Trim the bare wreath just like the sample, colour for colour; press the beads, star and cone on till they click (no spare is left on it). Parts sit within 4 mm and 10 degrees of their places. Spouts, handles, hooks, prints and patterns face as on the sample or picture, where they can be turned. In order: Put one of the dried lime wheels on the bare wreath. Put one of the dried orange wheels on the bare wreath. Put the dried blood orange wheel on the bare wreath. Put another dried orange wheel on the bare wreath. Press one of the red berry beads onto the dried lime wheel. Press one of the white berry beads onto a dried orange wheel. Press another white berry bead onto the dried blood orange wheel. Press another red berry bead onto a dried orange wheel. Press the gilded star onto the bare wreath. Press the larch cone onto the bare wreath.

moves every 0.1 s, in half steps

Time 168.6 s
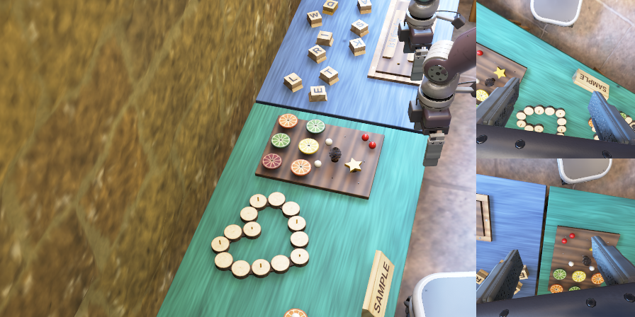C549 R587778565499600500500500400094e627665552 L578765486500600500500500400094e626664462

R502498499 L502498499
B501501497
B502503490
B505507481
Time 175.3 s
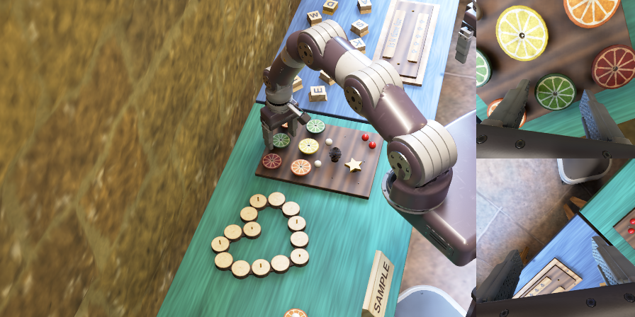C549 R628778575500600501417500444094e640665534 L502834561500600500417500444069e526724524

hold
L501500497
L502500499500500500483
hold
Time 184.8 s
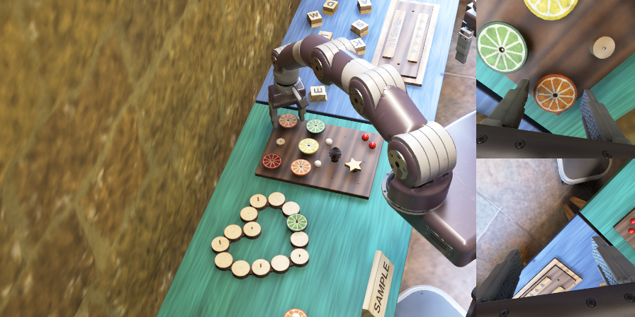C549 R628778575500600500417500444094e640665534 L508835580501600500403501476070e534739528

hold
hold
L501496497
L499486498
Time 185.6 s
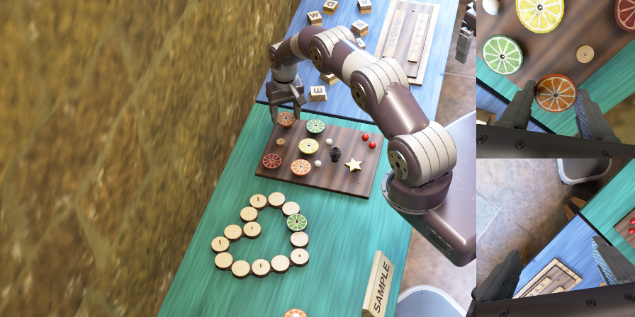C549 R628778575500600500417500444094e640665534 L506828574500600501403500476054e533730526

L470484410
L468494400500502500500
L467498398
L467500398497502499500
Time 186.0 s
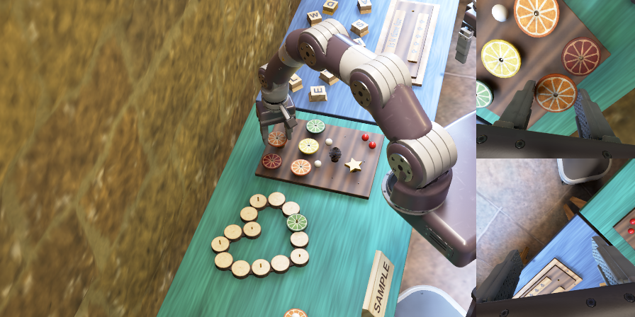C549 R628778575500600500417500444094e640665534 L499827552500600501403501477054e527718517

L468502400497502499500
L468502400498502501500
L467502398498502501500
L467502398
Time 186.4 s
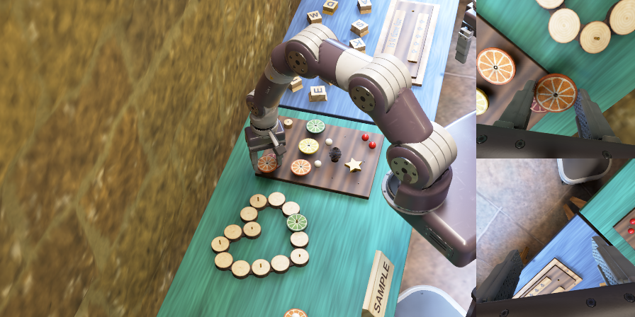C549 R628778575500600500417500444094e640665534 L492828533500600501402500479054e520713506

L469506402
L472514413500502500500
L478522430
L487524457
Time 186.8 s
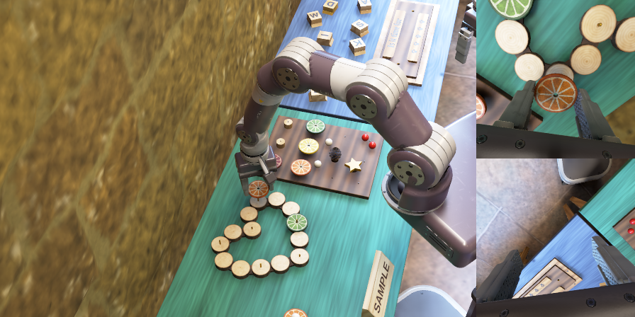C549 R628778575500600501417500444094e640665534 L485831513501600501402501479054e513713496

L496522479
L498512492
hold
hold
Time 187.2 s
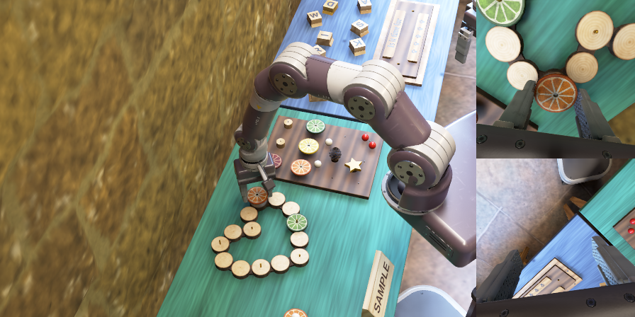C549 R628778575500600501417500444094e640665534 L485834512500600500402501479054e511715495

hold
L504502498
L504506500
L503510501
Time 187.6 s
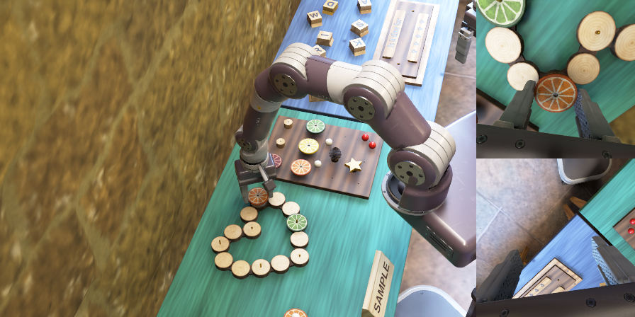C549 R628778575500600501417500444094e640665534 L485835512500600500402501480054e511716495

L502512499
L502514499
L502516499
L502512499
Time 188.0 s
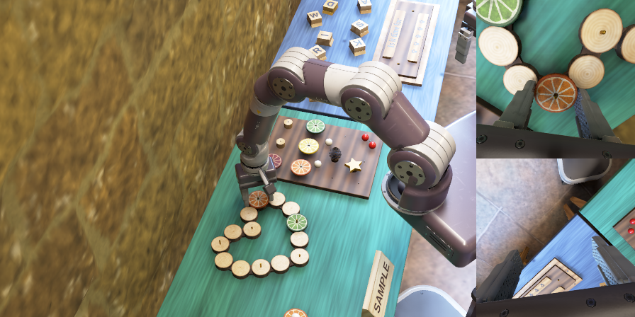C549 R628778575500600501417500444094e640665534 L485839512501600500402501479054e510719496

L502506499
hold
hold
hold
hold
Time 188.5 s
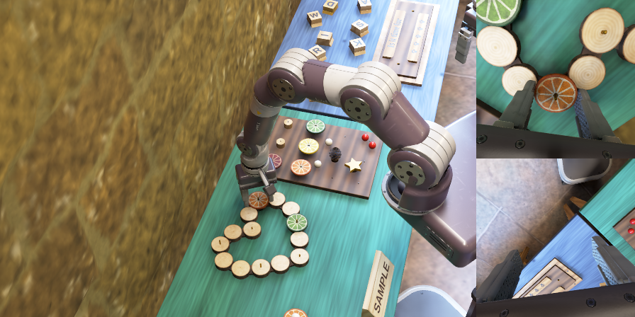C549 R628778575500600501417500444094e640665534 L485839512500600500402500479054e510720496

L502498499500500500512
hold
hold
hold
L501492497
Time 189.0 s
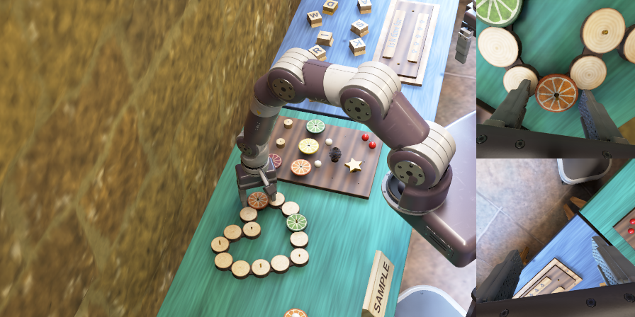C549 R628778575500600501417500444094e640665534 L485839512500600500402500480066e510719496

L501480497
L504468507500498500500
L508458521500494500500
L514458542500488500503
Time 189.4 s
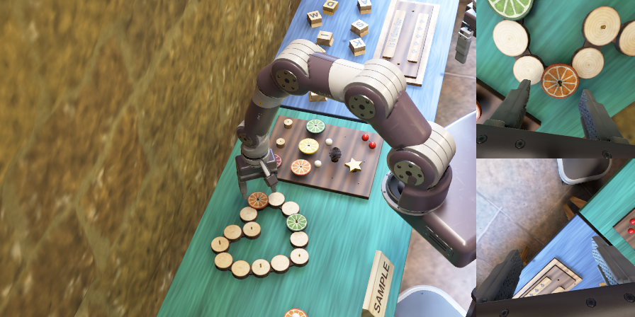C549 R628778575500600501417500444094e640665534 L486833514500600500403500477066e512714496

L524466566500482500500
L530476581500478500500
L531482585500478500500
L530494577500478500500
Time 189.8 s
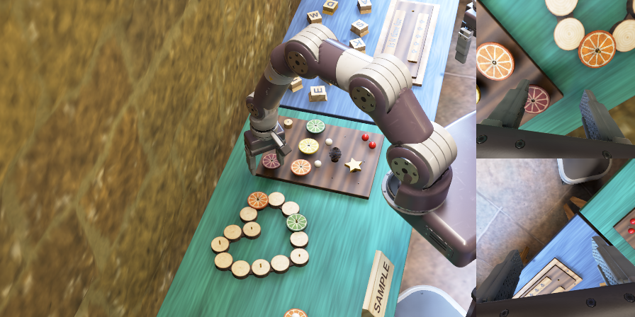C549 R628778575500600501417500444094e640665534 L493827533500600500408500461069e519712505

L524506566500482500500
L518514545502488499500
L509516522502494499500
L503514505
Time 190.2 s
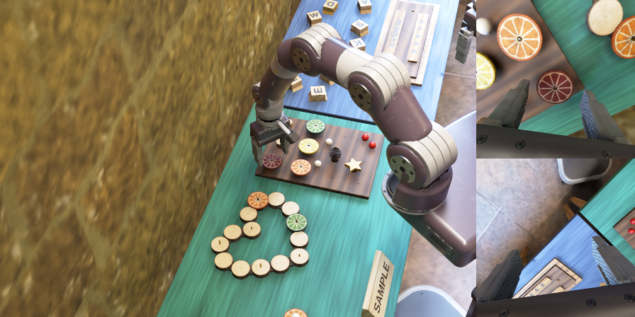C549 R628778575500600501417500444094e640665534 L496830542500600499412500453069e522716511

hold
hold
hold
L502506499
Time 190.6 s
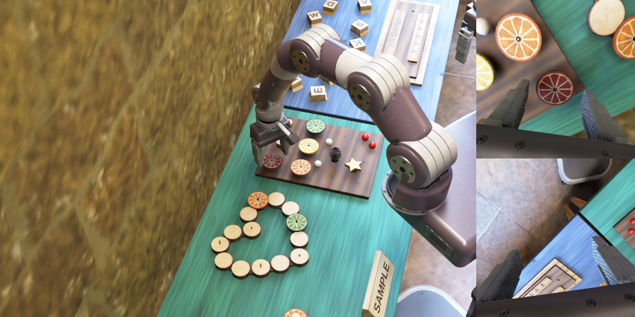C549 R628778575500600501417500444094e640665534 L496831542500600500411500454069e522717512

L500514500500498500500
L500516500
L502512499
L501508497
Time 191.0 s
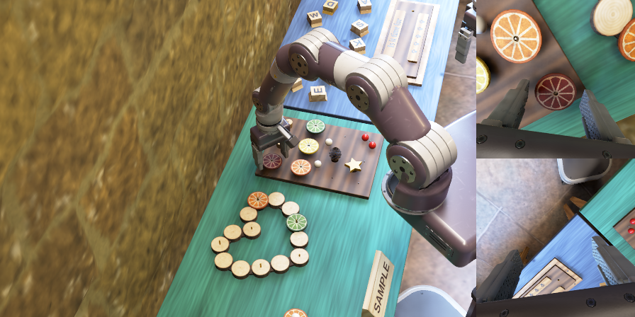C549 R628778575500600501417500444094e640665534 L496834542500600500412500453069e522720512

L501506497
hold
L502500499
L500498500500500500483
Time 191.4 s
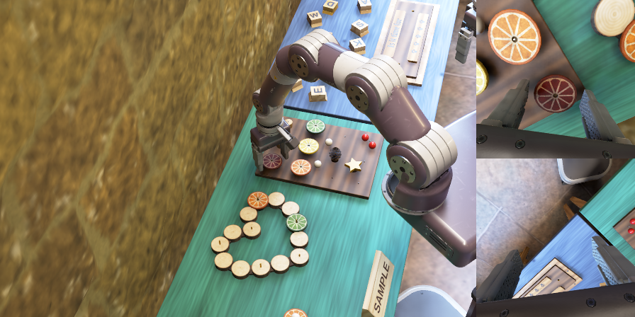C549 R628778575500600501417500444094e640665534 L496835542500600500412500453069e521721512

hold
L501498497
hold
L501496497
L501486497
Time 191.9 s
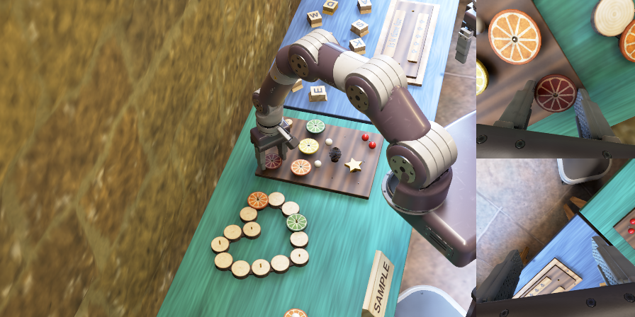C549 R628778575500600501417500444094e640665534 L496835542500600500412500453054e521721512

L498474496
L491466482500494500500
L480462461500484500500
L467472438500476500500
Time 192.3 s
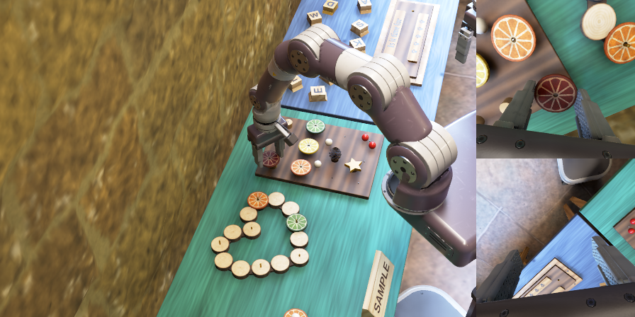C549 R628778575500600500417500444094e640665534 L494829539500600500414500450054e521715509

L457486419500468500500
L452496408500464500500
L451500406500466500500
L450500409498466501500
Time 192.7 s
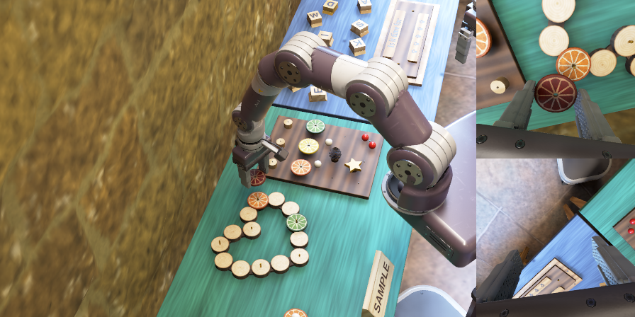C549 R628778575500600500417500444094e640665534 L483827519501600501430501428054e513711497

L452500408498464501500
L452502408498464501500
L452502408498464501500
L450504409498464501500
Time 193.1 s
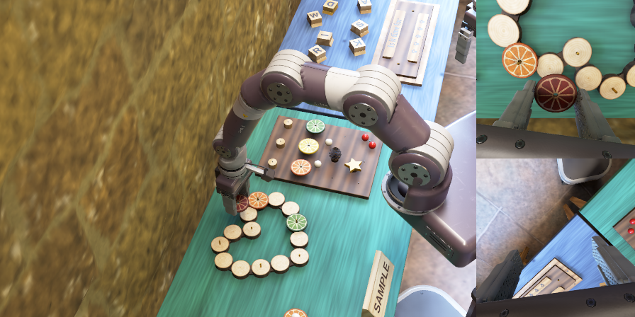C549 R628778575500600500417500444094e640665534 L471827499501600501453501412054e506712484

L451506411498466501500
L458514420498470501500
L468522436498476501500
L479524459498484501500
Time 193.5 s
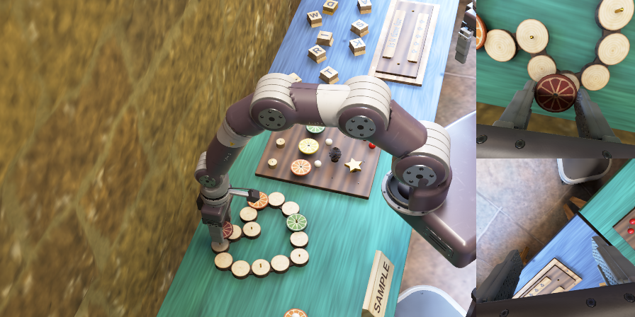C549 R628778575500600501417500444094e640665534 L462831481501600501474501403054e500716473

L491520482498492501500
L499512494
L502502499
hold
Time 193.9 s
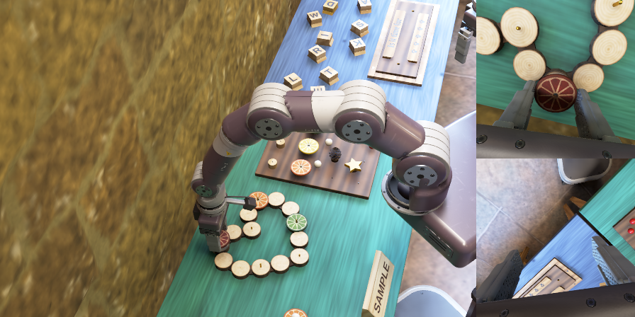C549 R628778575500600501417500444094e640665534 L460834479501600500477500403054e498720472

hold
hold
hold
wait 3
L504500498
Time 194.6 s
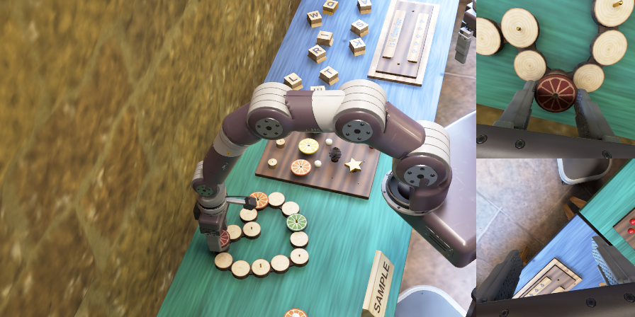C549 R628778575500600501417500444094e640665534 L460834479501600500477500403054e498719472

L504506498
L502510499
L502510499
L502514499
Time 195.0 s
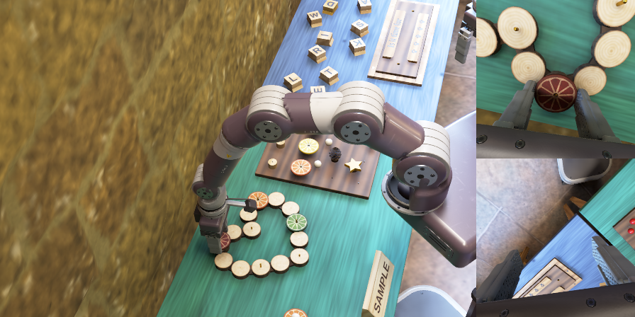C549 R628778575500600501417500444094e640665534 L460837479501600500477500403054e498721472

L502516499
L504512498
L502504499
L502500499
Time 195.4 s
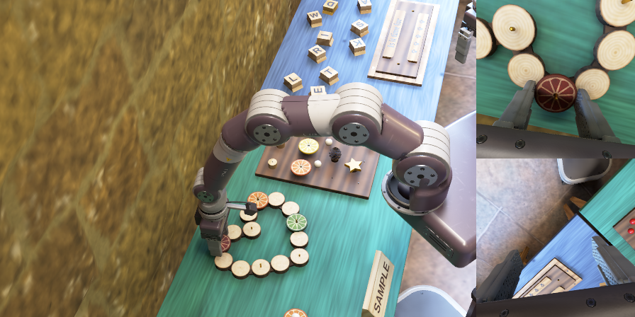C549 R628778575500600501417500444094e640665534 L460839479501600500477500403054e497724472

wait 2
L502498499
L502496499
hold
L502496499500500500512
hold
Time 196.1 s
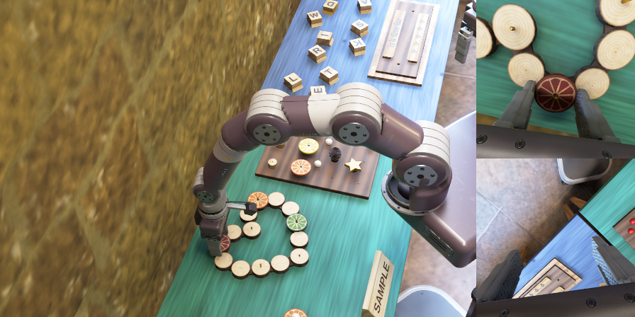C549 R628778575500600501417500444094e640665534 L460839479501600500477500403061e497724472

hold
hold
L502496499
L502486499
L505474502
